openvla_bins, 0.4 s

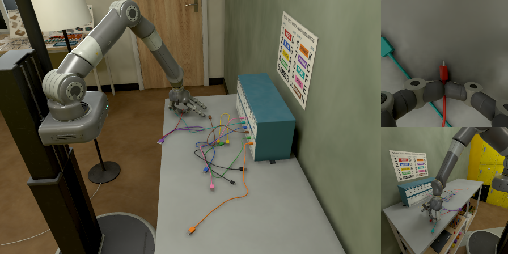R -46 -84 1715, 12 66 74, 98 3 -18, 0, tips 0 -11 159, 30 125 157, 0 9 162, -30 125 157. Base. Camera 893, -5 -83 -55

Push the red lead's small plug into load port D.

127 123 125 128 128 128 0 128 140 119 128 120 135 128 108 114 128 120 134 128 128 128
